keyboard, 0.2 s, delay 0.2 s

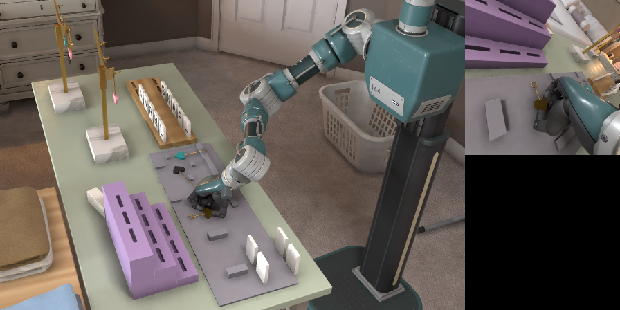R -15 1005 1113, 0 100 -1, -92 0 40, 15, tips 17 26 106, 17 69 107, 7 44 68, -10 40 60, -20 39 55. Base. Camera 1786, 3 59 81, 100 -5 0

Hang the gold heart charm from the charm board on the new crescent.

> r4 x14 middle 0 0 -2 ring 0 1 -2
